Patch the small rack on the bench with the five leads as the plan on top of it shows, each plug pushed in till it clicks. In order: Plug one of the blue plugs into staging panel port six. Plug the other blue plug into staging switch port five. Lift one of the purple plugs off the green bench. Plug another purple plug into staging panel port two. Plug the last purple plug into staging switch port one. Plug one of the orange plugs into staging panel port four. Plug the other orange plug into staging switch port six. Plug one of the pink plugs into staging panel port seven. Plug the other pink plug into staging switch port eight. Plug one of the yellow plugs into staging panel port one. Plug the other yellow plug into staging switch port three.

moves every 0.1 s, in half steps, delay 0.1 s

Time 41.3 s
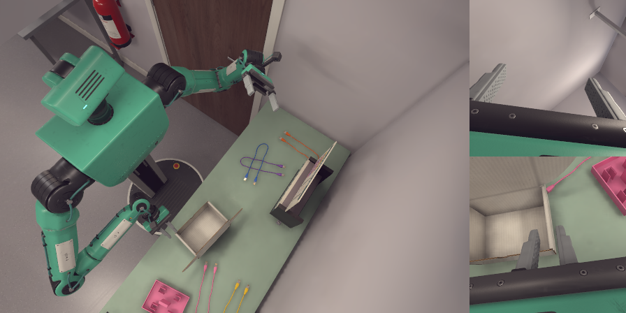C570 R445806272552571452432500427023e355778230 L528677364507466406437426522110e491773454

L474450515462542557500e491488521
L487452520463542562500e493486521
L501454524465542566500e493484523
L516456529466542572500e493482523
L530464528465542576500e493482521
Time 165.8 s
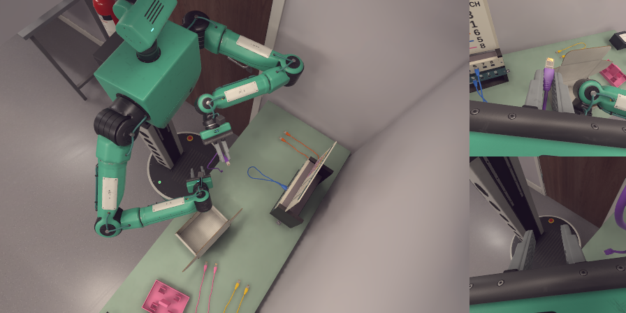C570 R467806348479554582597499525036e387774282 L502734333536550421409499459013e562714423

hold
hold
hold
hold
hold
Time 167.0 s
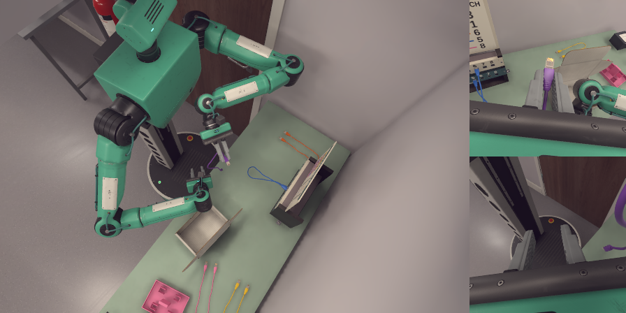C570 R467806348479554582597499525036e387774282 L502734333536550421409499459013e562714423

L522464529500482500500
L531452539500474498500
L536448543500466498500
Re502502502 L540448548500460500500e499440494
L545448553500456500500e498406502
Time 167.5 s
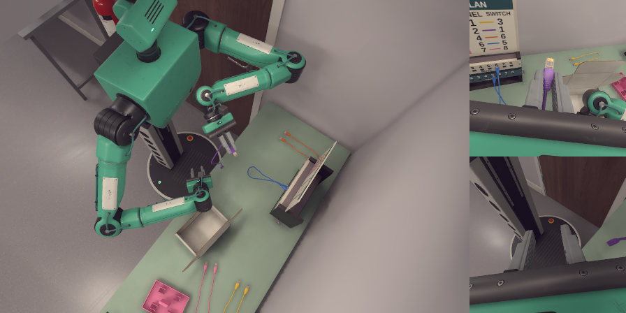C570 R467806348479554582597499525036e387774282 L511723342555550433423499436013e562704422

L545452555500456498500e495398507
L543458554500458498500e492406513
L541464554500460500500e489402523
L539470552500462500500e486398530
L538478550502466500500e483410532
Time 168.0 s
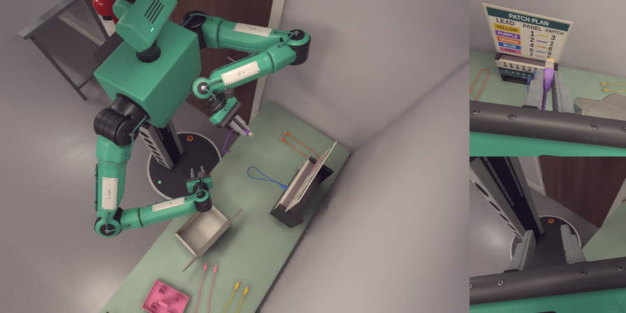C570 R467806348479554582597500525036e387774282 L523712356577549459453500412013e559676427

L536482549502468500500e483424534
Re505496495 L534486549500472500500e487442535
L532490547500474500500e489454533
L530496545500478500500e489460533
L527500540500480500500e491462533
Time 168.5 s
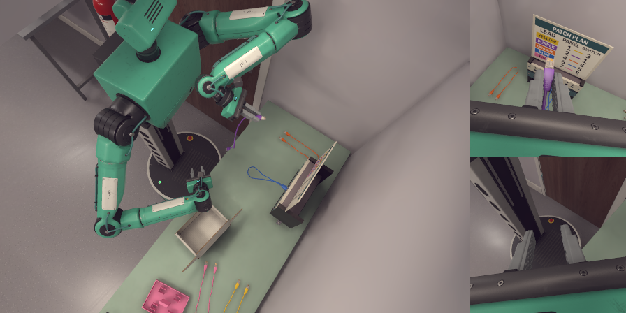C570 R466806348479554582597500525036e388773281 L532709367584549479475500403013e556660436

L523500536500484500500e488462531
L520500531500488500500e488466529
L511500520e492482517
L503500508500498500500e499494506
hold
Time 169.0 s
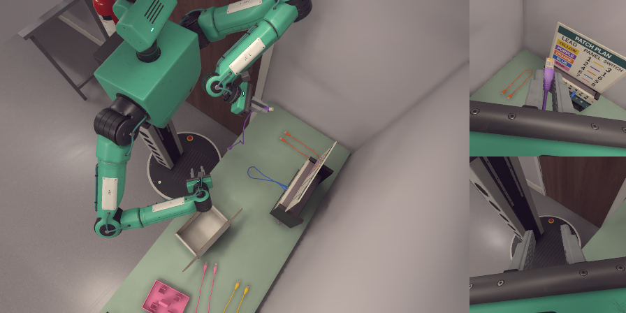C570 R466806348479554581597499525036e388773281 L537710374586549488486500401013e553653442

hold
hold
hold
hold
hold
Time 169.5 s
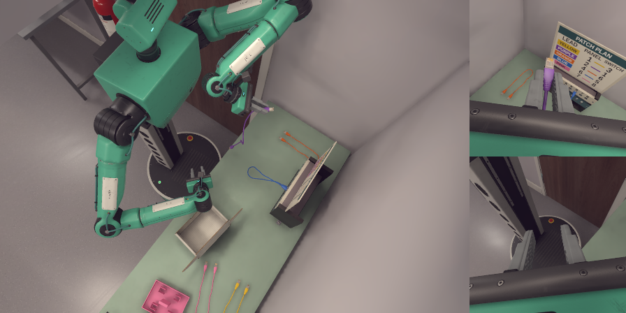C570 R466806348479554582597499525036e388773282 L537710373586550488486501401013e553653441

hold
R498500502500500500487
hold
hold
hold
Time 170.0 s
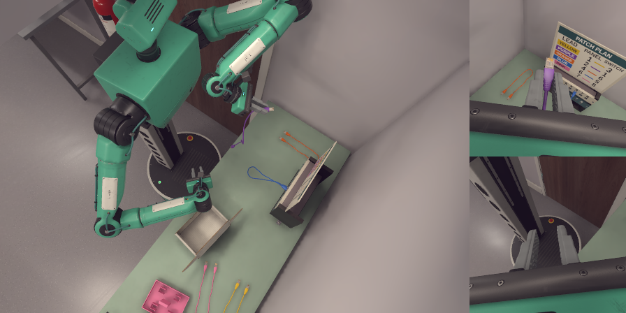C570 R466806348479554582597499525023e387773282 L537710373586549488486501401013e553653441

R503492494
R507478479
R509464463
R513456451
R513450451
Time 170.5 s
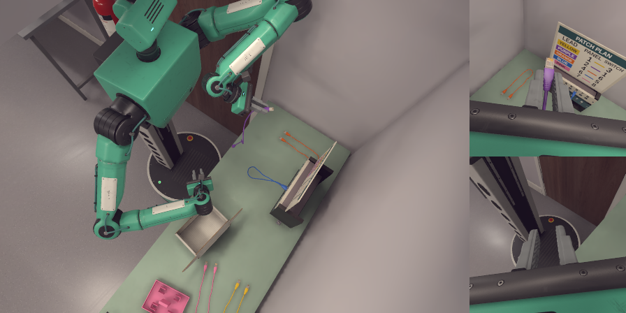C570 R468801341479554582597500525023e389769278 L537710373586549488486501401013e553653441

R509448461
R508446471
R504448482
R501454492
R500460500
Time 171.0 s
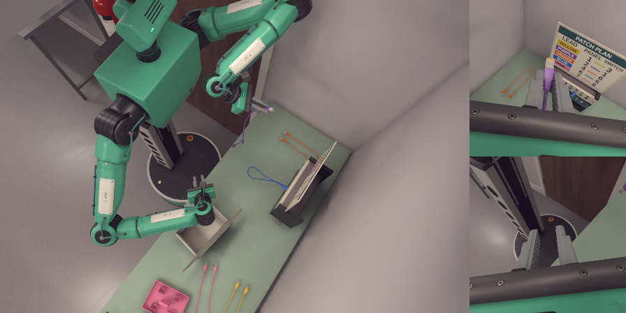C570 R471786331479554581597500525023e390764273 L537710373586549488486501401013e553653441

R500470502
R500484502
hold
hold
hold
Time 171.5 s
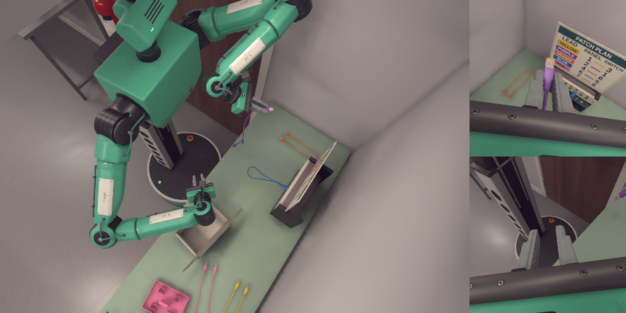C570 R471782331479554582597499525023e391763272 L537710373586549488486501401013e553653441

R501496506
R505492509502504502500
R514484514503510505500
R522476519507518507500e507496495
R531466524511524510500e508488489
R539456526514528514500e510488489
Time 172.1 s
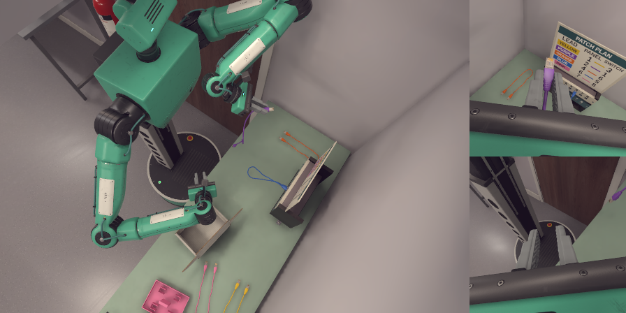C570 R475778334485550585599503516023e392762271 L537710373586549488486501401013e553653441

R545448528518534519500e510488489
R550438529523538521500e510486489
R557428526529542526500e510484487
R563420523532544533500e510480485
R568414518537546539500e512478486
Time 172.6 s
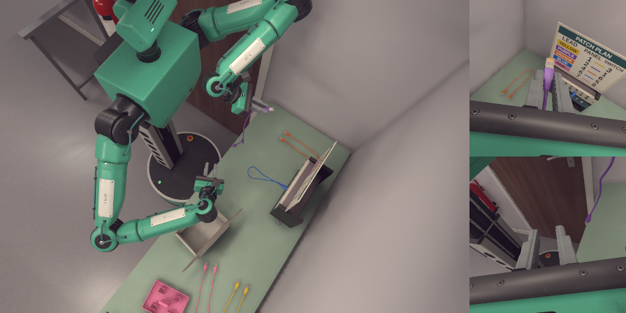C570 R491760341512527596594528481023e395757267 L537710373586549488486501401013e553653442

R571408510544548545500e510478485
R573406498550548547500e508478485
R577406486555548552500e508476485
R576410474561546557500e506472485
R574418464566544560500e508474487
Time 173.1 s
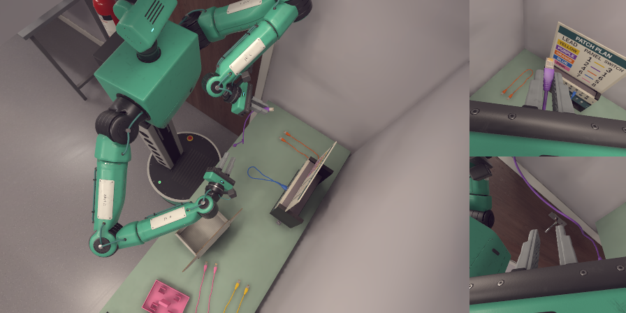C570 R512735338549496587556578472023e397750263 L537710373586549488486501401013e553653441

R573428452572542563500e508474487
R571442441574540561500e508474487
R566454432577540559500
R557470427579540557500
R547486424579540555500
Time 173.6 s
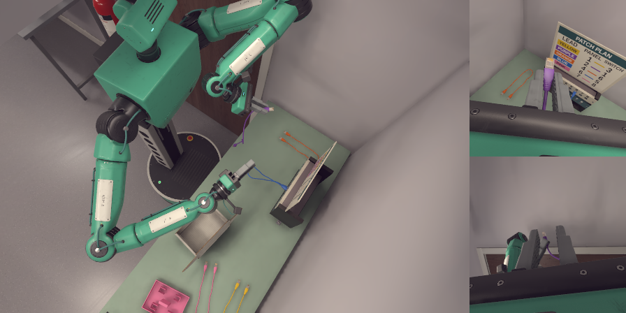C570 R529721323581483556506597522023e399742259 L537710373586549488486501401013e553653441

R537500424576538551500
R526512427572538546500e503472490
R518520430571538544500e504468488
R507526434565538539500e501472490
R498534441560538535500e503480494
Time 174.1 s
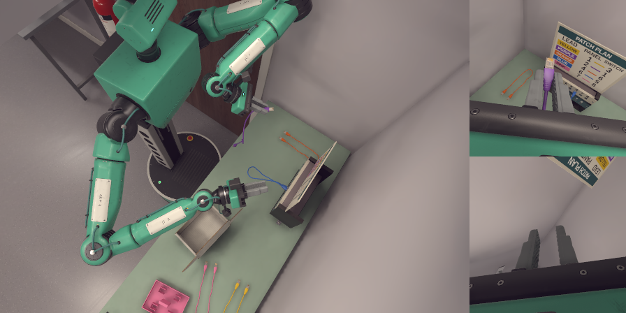C570 R537724302599499515488556582023e398734256 L537710373586549488486501401013e553653441

R491534448552536529500e501482494
R486534456547534525500e501482494
R485530464539530522500e505488497
R484526471532526519500e503490496
R483522477526522514500e502490498
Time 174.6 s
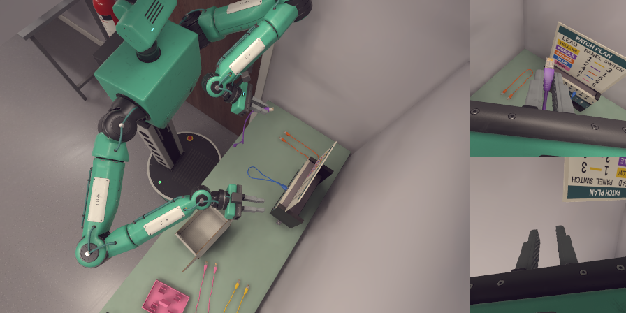C570 R534733288597523488509512599023e398730255 L537710373586549488486501401013e553653441

R486516484519518511500e504494499
R489510492511512508500e504496499
R494504499506506503500
hold
hold
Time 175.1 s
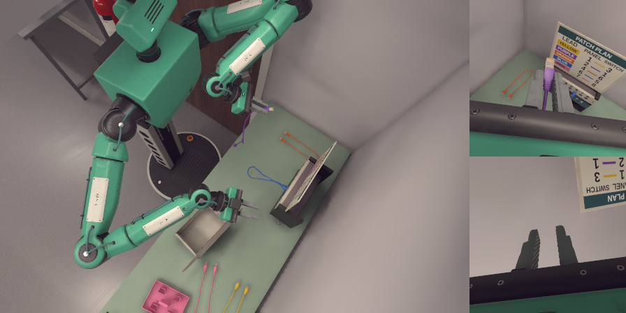C570 R532737285593532480521500598023e398729255 L537710373586549488486501401013e553653441

hold
Re502514502
Re503536508
Re504552515
Re505560519
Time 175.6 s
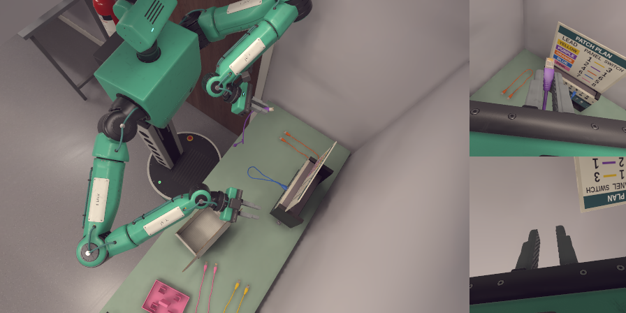C570 R532737285593531480521500598023e398735257 L537710373586550488486501401013e553653442

Re507564523
R499498504500500500500e511566526
Re514570530
Re517574537
Re520576543
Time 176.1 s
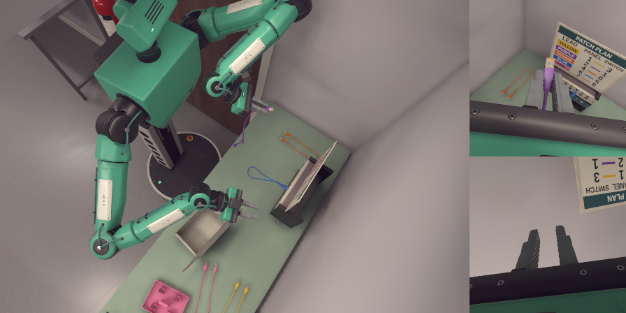C570 R532737285593532480521500598023e400753264 L537710373586550488486501401013e553653442

Re524576548
Re527578552
Re532578559
Re538574564
Re543572571
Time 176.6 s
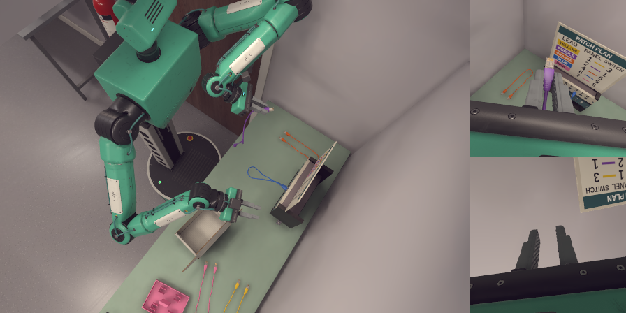C570 R532737285593532480521500598023e408774279 L537710373586550488486501401013e553653441

R499498504500500500500e546568575
Re552562580
Re555556584
Re557548585
Re542530560
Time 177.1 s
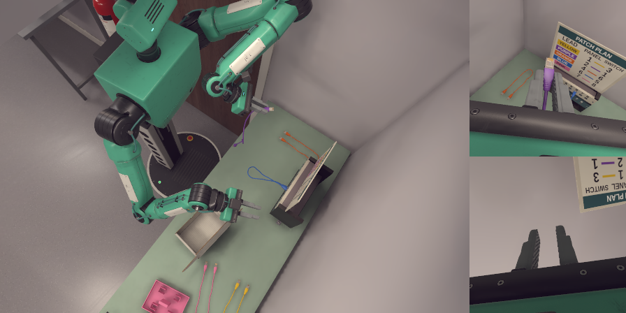C570 R532737285593532480521499598023e421790301 L538710373586550488486501401013e553653441

hold
hold
hold
B499499503
B497494511
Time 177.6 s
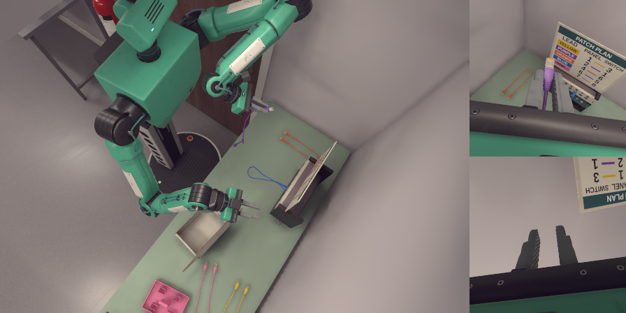C570 R532737285593532480521500598023e423791304 L537710374586550488486501401013e553653442

B494488524
B491481538
B488475550
B485470559
B484466566
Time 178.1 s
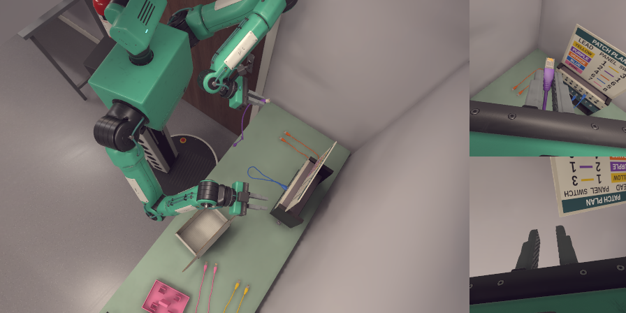C570 R541737296595532495505500600023e431791298 L532710385587550502502500400013e537653454

B483463571
B483463572
B483463572
R498498502 B484465569
B486469563
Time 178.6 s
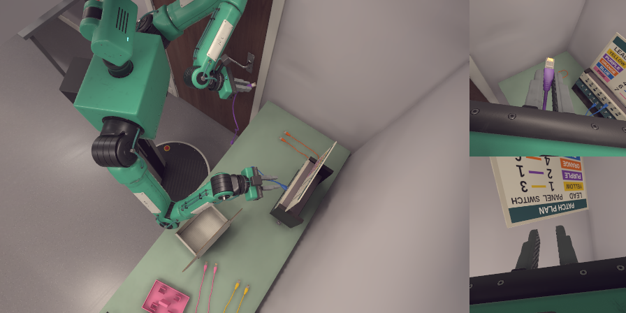C570 R552737318593532521478500598023e445791289 L520710400583549525529500404013e505653469

B487473554
B489479543
B492485530
B496492516
hold
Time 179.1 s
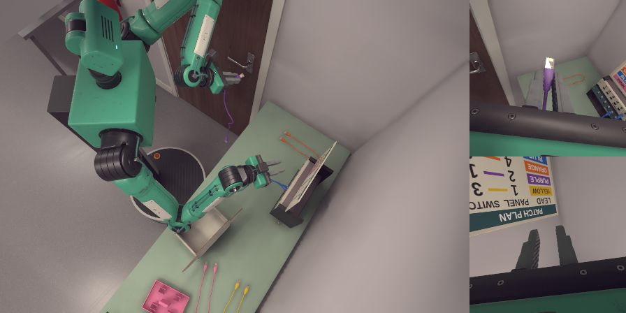C570 R555737330589532534464500593023e454791287 L511710407579549537543501410013e487653473

hold
hold
hold
hold
hold
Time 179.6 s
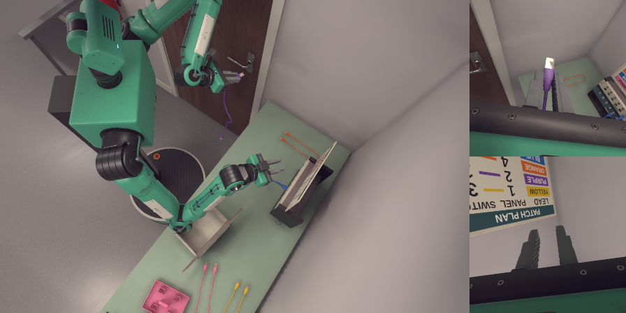C570 R555737331589532534464500593023e454791287 L511710408579550537542500409013e487653473

hold
hold
hold
hold
hold
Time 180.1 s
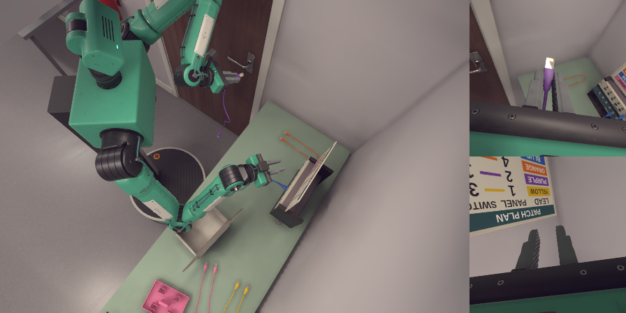C570 R555737331589532534464500593023e454791287 L511710408579550537542501409013e487653473

hold
hold
R502514516500500502500 L518500502e491490505
R506532531497500504500 L542502506e481476505
R510548546497498506500 L561504509e477468503
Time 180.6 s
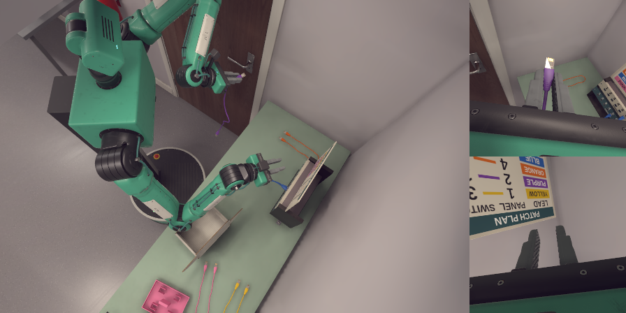C570 R556740334588533534464500593023e453793289 L516710408579549537543501410013e485650474

R513558554497498508500 L576506508e485482504
R516568563495498509500 L592506509e501508510
R518578571494498513500 L604508510e512524512
R522584576494498515500 L610510511e519530509
R520584575494498515500 L610510509e523538505
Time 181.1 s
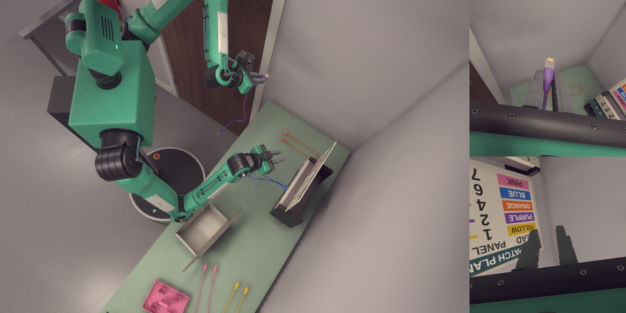C570 R562761351583544534462500593023e452796301 L543713410578550538543501410013e486651475

R516582575494496515500 L610510509e528546504
R516580573492496515500 L610508509
R515576567492498515500 L608508507
R515572565494498513500 L606508507
R514566560496498512500 L602508508498502500500
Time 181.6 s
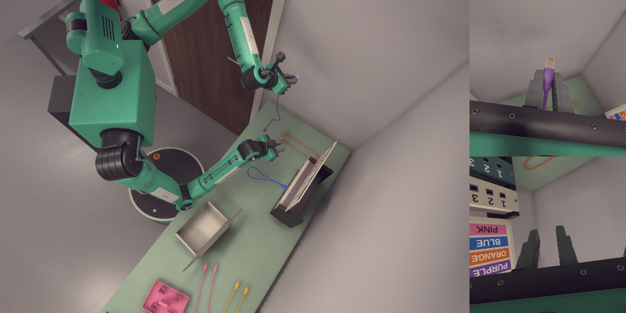C570 R567783371575558532460501592023e455796313 L574716412578550538543501410013e493662472

R513562554496498512540 L596506507e524532473
R511556550495498509540 L588506506e523530467
R510550546497498508540 L580506503e523532465
R508546542497498506531 L576506505
R509542540497498504500 L570504504
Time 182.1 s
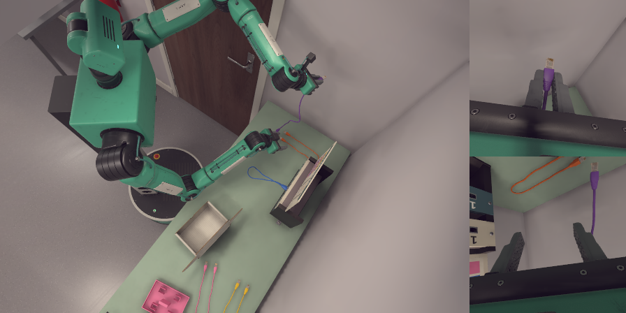C570 R571799385569565532458500591090e458795323 L599718414578550537542500409013e498670464

R507536533499500504500 L562504503
R506532531 L556504502
R505526525 L546504500
R503520521 L542502502
R500510512 L534502501
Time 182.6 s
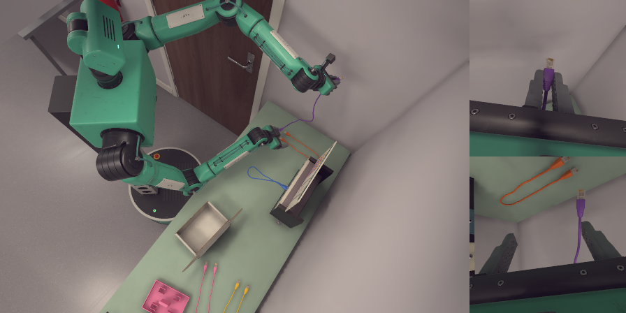C570 R574808393568566531458500591090e459794329 L615720415578550537542500409013e502677456

L528500502
L514500500
hold
L496496499
hold
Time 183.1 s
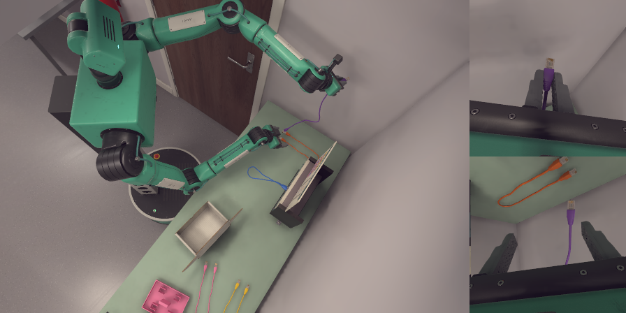C570 R574809394568566532458500591090e459794329 L619720415578550536542500409013e503680453

hold
hold
R501498496 L496498497
hold
L496498497
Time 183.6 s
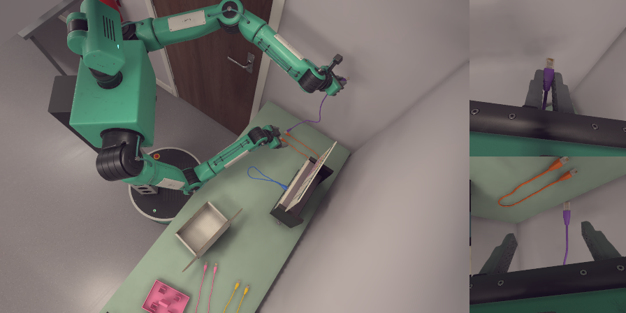C570 R574809393568566532458500591090e459794329 L619720414578550536542500409013e503680453

hold
hold
hold
hold
hold
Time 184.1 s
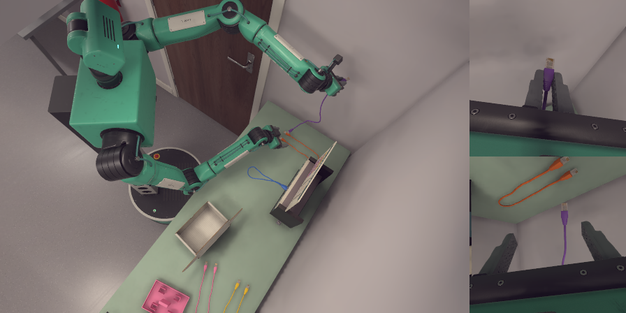C570 R574809393568566531458500591090e459794329 L619720414578550536542500409013e503680453

hold
Re514494488
Re530486462
R498496498e542480447
Re546476442
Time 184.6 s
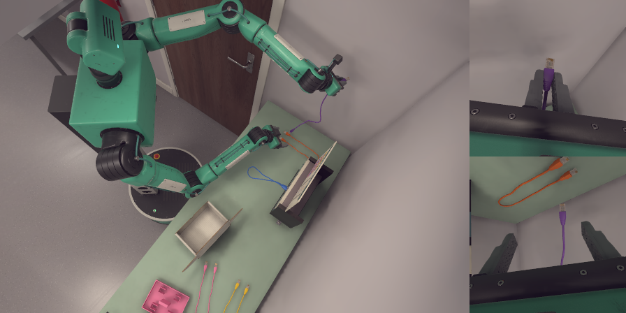C570 R574809393568566531458500591090e464792321 L619720414578550536542500409013e503680453

R498498500e546474446
Re538476461
hold
hold
R496498499
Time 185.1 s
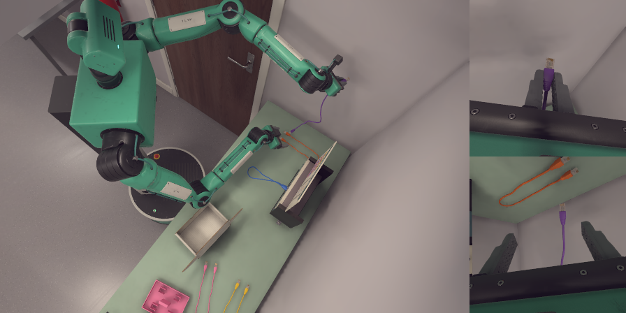C570 R574809393568566532458500591090e470788313 L619720414578550536542500409013e503680453

hold
R498498500498500500500
hold
hold
hold
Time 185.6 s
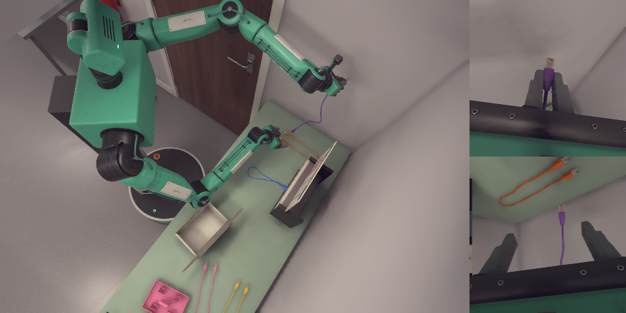C570 R574809393568566531458500591090e470788313 L619720414578550536542500409013e503680453

hold
hold
hold
hold
R505502507499496508460
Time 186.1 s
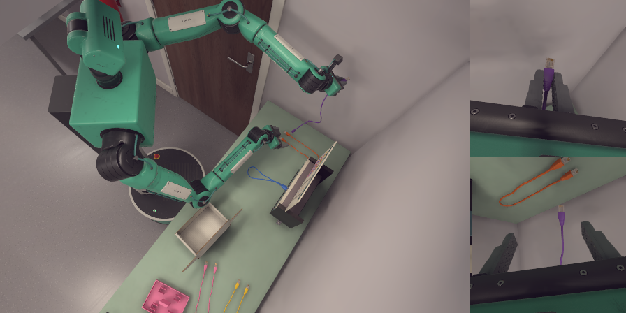C570 R574809393567567531458500591090e470788313 L619720414578550536542500409013e503680453

R514504514498494516460
R518504517497492520460
R514506516497490522479
R512504514497490524500
R510502514497490524500
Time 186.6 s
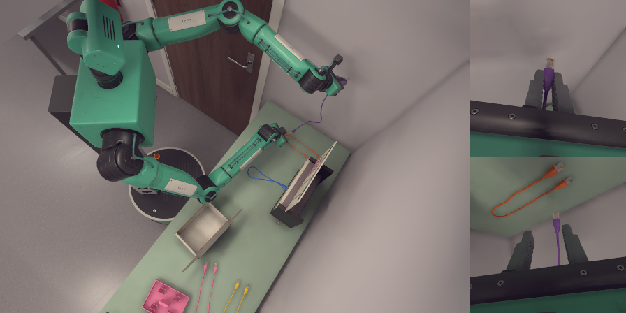C570 R579811397550580534451493587040e480781318 L619720414578550536542500409013e503680453

R510502514497490522500
R509504511497492520500
R508504513498494518500
R511504512498494516500
R511504512498494514500
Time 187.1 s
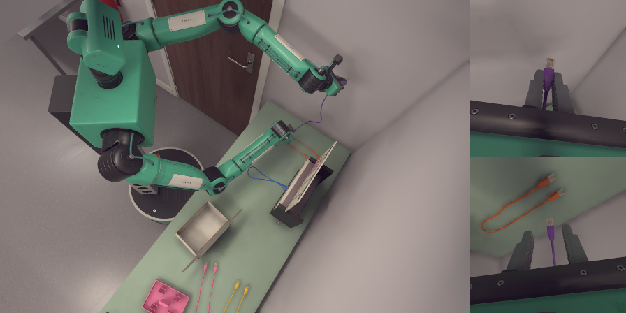C570 R583813401532588535447486584040e489772326 L619720414578550536542500409013e503680453

R511506512498494512500
R514508516
R518512517500500502500
R518512517
R514510512
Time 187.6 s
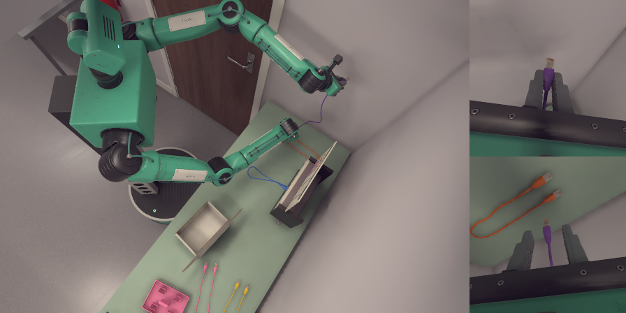C570 R588816405527590535446484583040e494765334 L619720414578550536542500409013e503680453

R505504507
hold
hold
hold
hold
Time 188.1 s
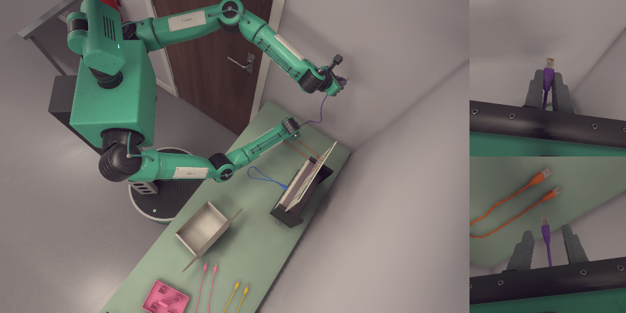C570 R588817406527589535446484583040e494764336 L619720414578550536542500409013e503680453

R496498497
hold
hold
hold
R503504505
R511512510502498500500
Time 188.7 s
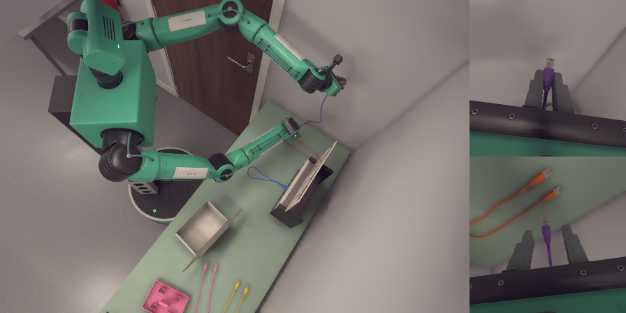C570 R588817406527589535446484583040e495763336 L619720414578550536542500409013e503680453

R514514512
R515514510
R513510508500498498500
R509508509
R507508507
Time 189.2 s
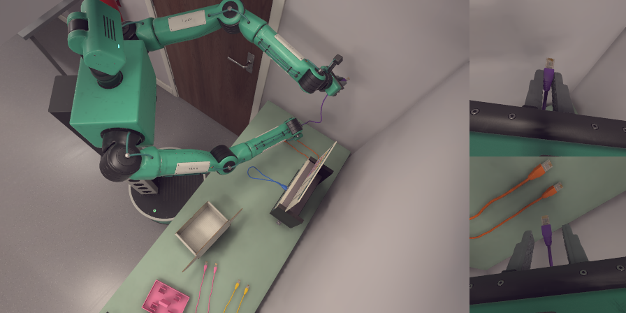C570 R594822409527589537444483581040e498755344 L619720414578550536542500409013e503680453

R503506505
R500500500500500500500
hold
hold
R492496497500500500460
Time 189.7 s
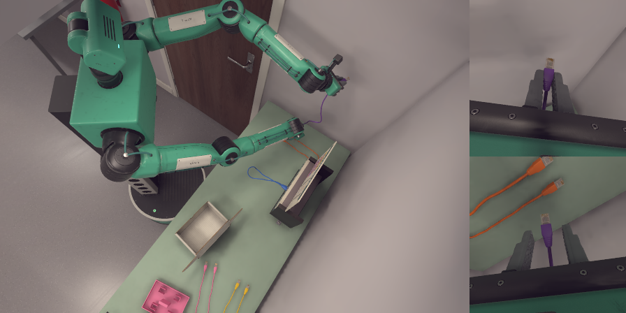C570 R595823410527589537444483581040e499751349 L619720414578550536542500409013e503680453

hold
R492496497
hold
hold
hold
